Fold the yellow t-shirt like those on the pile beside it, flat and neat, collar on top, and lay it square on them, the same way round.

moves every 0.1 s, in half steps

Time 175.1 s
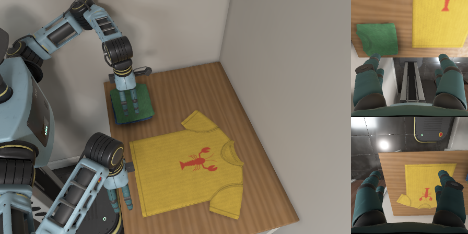C555 R462688326500600500476500597112t519434631i519566631m481566631r481434631e424651263 L461686408500600500524500403112t519566631i519434631m481434631r481566631e421644472

R498498502 L498500502
B502495503
B508484510
B516470519
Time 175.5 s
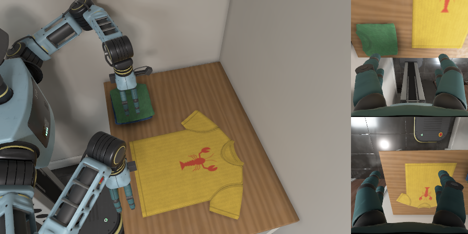C555 R465687326500600500474500597112t519434631i519566631m481566631r481434631e427651261 L462685407500600500526500403112t519566631i519434631m481434631r481566631e422644470

L504500492 B522460525
B524457527
B521462523
L494498504 B515473517
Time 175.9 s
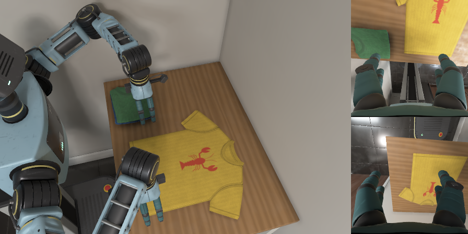C555 R485689317499600501468499595112t519434631i519566631m481566631r481434631e448651253 L475686398499600501533501405112t519566631i519434631m481434631r481566631e428644460

B507488508
B502498508
B502499517
B505496532
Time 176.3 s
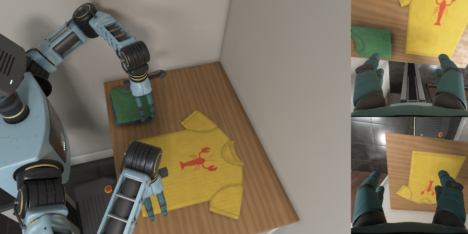C555 R486687322500600500463500593112t519434631i519566631m481566631r481434631e456651253 L473685403500600500537500407112t519566631i519434631m481434631r481566631e427644460

R507504495 B509492544
B511490554
B513489563
B514488570
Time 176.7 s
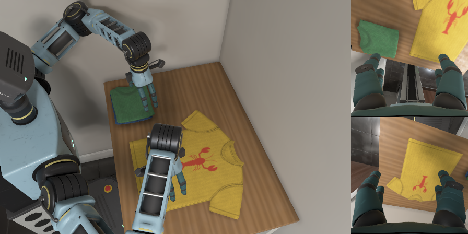C555 R498689337499600500448499586112t519434631i519566631m481566631r481434631e476651263 L472686414500600500552500414112t519566631i519434631m481434631r481566631e417644463

B515488575
B516487577
B516487577
B515488574
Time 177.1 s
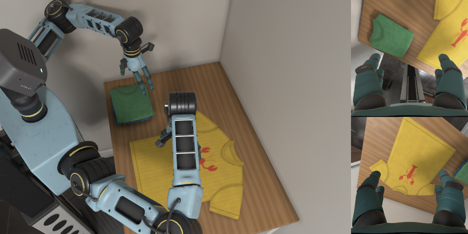C555 R507688359500600500432500574112t519434631i519566631m481566631r481434631e503651285 L466686429500600500568500426112t519566631i519434631m481434631r481566631e400644466

B514489569
B512490561
B510491552
B508493541
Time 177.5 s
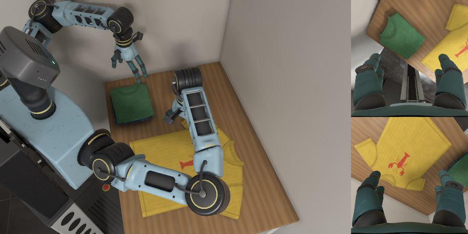C555 R511688380500600500420500560112t519434631i519566631m481566631r481434631e521651306 L458686442500600500580500440112t519566631i519434631m481434631r481566631e386644466

B506495529
B503498515
hold
hold
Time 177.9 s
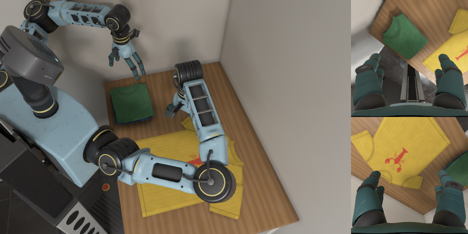C555 R511688387500600500417500555112t519434631i519566631m481566631r481434631e525651314 L455686445500600500583500445112t519566631i519434631m481434631r481566631e382644465

hold
hold
hold
hold
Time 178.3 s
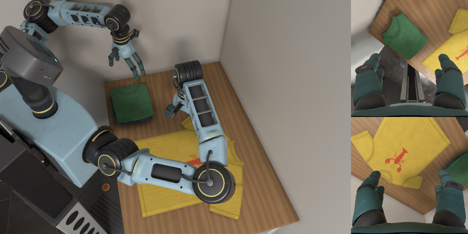C555 R511688386500600500417500555112t519434631i519566631m481566631r481434631e525651314 L455686445500600500583500445112t519566631i519434631m481434631r481566631e382644465

hold
hold
E492502
E469507
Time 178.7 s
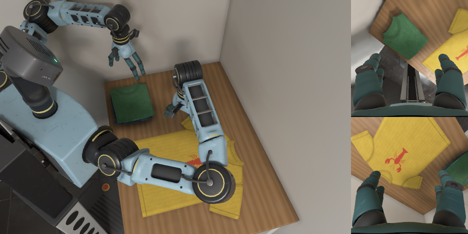C555 R511688386500600500417500555112t519434631i519566631m481566631r481434631e525651314 L455686445500600500583500445112t519566631i519434631m481434631r481566631e382644465

E442514
E424518
E429517
E452512
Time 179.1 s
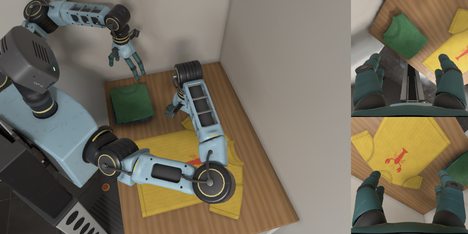C555 R511688386500600500417500555112t519434631i519566631m481566631r481434631e525651314 L455686445500600500583500445112t519566631i519434631m481434631r481566631e382644465

hold
hold
hold
hold
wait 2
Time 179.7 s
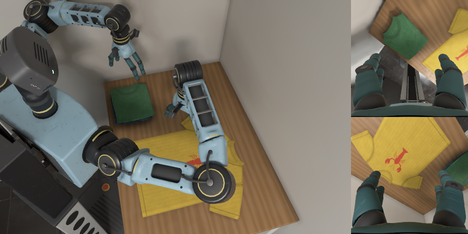C555 R511688386500600500417500555112t519434631i519566631m481566631r481434631e525651314 L455686445500600500583500445112t519566631i519434631m481434631r481566631e382644465

R499502504500494500500t500507500i500493500m500493500r500507500 L498504495500494500500t500493500i500507500m500507500r500493500
R501506509500488500500t500512500i500488500m500488500r500512500 L497508490500488500500t500488500i500512500m500512500r500488500
R502510511500482500500t500511500 L499512487500482500500t500488500i500512500m500512500r500488500
R503512514500478500500t500511499i500489499m500489499r500511499 L499512485500478500500t500489500i500511500m500511500r500489500
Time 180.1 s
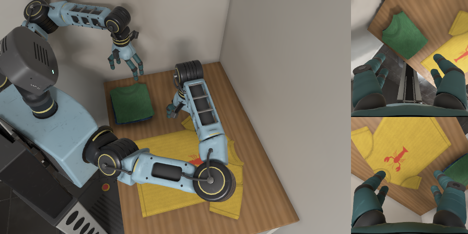C555 R512689388500600500413500550093t519446631i519555631m481555631r481445631e526651314 L455687444500600500587500450093t519554631i519445631m481445631r481555631e382644465

R502512516500476500500t500511500i500489500m500489500r500511500 L500514483500476500500t500489500i500511500m500511500r500489500
R504514519500474500500t500511500i500489500m500489500r500511500 L498516482500474500500t500489500i500511500m500511500r500489500
R504516519501472498500t500512500i500488500m500488500r500512500 L499516480500472500500t500489500i500511500m500511500r500489500
R505516521501470498500t500512500i500489500m500489500r500511500 L500518478500470500500t500489500i500511500m500511500r500489500
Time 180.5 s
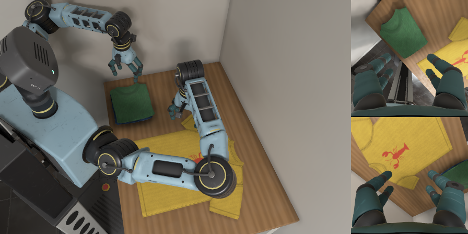C555 R513692391500600500407500537067t519459631i519543631m481543631r481457631e526650317 L455690441499600500593501464068t519541631i519457631m481457631r481543631e383644465

R505518521501468498500t500512500i500489500m500489500r500511500 L500520478500468500500t500489500i500511500m500511500r500489500
R506518524502466501500t500506500i500488500m500488500r500512500 L498522476500466500500t500489500i500511500m500511500r500489500
R506520524502464501500t500505500i500495500m500495500r500505500 L499522474501464498500t500495500i500510500m500510500r500490500
R507522526500462500500t500504500i500495500m500495500r500505500 L499522474501462498500t500496500i500505500m500505500r500495500
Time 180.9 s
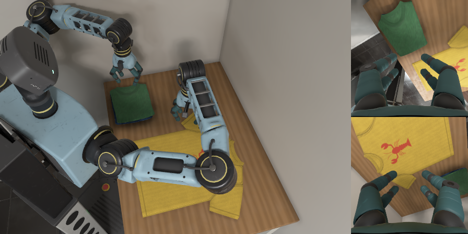C555 R514695395499600500402499518048t519468631i519532631m481532631r481468631e527649319 L456693437500600500598500482046t519531631i519469632m481469632r481531632e385644465

R507522526501460498500t500505499i500494499m500494499r500506499 L500524472500460500500t500496499i500505499m500504499r500496499
R506522528501460498500t500514496i500478494m500478494r500522494 L500526472500460500500t500489497i500515496m500515496r500485496
R508524529503458499500t500505499i500492499m500492499r500508499e502488524 L500526472500458500500t500499500i500501500m500501500r500499500
R508526529500456500500t500497501i500503501m500503501r500497501 L501526470500456500500t500503500
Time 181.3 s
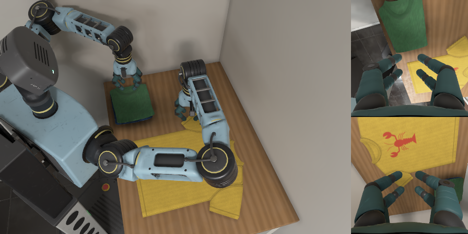C555 R516699399500600500400500495025t519478629i519519629m481519629r481481629e527648323 L456697433499600500600501505032t519525630i519476630m481476630r481524630e386644464

R510526530500456500500 L501526468498456499500t500506501
R508526531500454500500 L501528468498454499500
R509526531503454499500 L501530468501454498500r500501500
R509526533503452499500 L501530468501452498500
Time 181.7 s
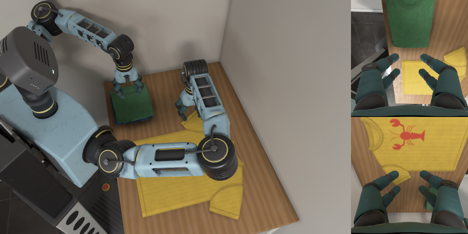C555 R517703404499600499404499473041t519471631i519528631m481528631r481472631e528647328 L457702428500600500596500527042t519529631i519471631m481471631r481529631e389644463

R509526533503452499500 L500530466500452500500
R509528533500452500500 L500530466500452500500
R509528533500452500500 L500530466500452500500e521494489
R511528534500452500500 L500530466500452500500
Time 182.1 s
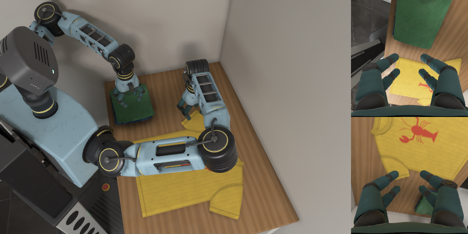C555 R520709410499600499416499445041t519471631i519529631m481529631r481471631e528647334 L458707423500600500584500555042t519529631i519471631m481471631r481529631e392644462

R511528534503450499500 L502530467498450499500
R509528533503450499500 L502530467498450499500
R509528533503450499500 L502530467500450500500
R509526533501452498500 L500530466500452500500
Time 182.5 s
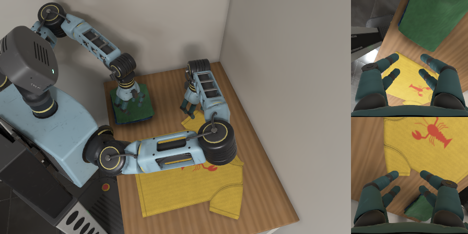C555 R522713416500600500435500424042t519471631i519529631m481529631r481471631e529647339 L458712417499600500565500576042t519529631i519471631m481471631r481529631e396643460

R509526531501454498500 L499530468500452500500
R509528531500454500500 L499530468501454498500
R509526531502454501500 L501528468501454498500
R509526531502454501500e497506537 L501528468501456498500
